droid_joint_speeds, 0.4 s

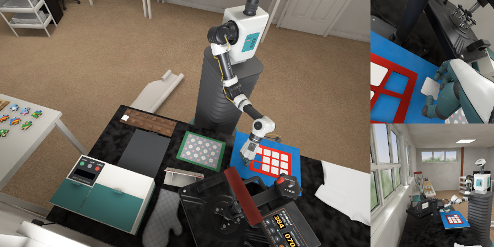R joints 30 -9 71 -39 -79 54, 574 -236 137, -1 -1 -100, 62 -78 0, 22, tips 17 21 107, 17 71 108, 6 45 64, -10 42 57, -22 42 52. Torso joints 426. Base. Camera 819 -764 1124, -50 26 -83, 40 91 4

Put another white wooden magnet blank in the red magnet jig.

[0.22, -0.11, -0.54, -0.01, 0.39, -0.05, 0.93, 0.000, 0.000, 0.000, 0.000, 0.000, 0.000, 0.000, 0.000, 0.000, 0.000, 0.000, 0.000, 0.000, 0.000, 0.000, 0.000, 0.000, 0.000, 0.000]
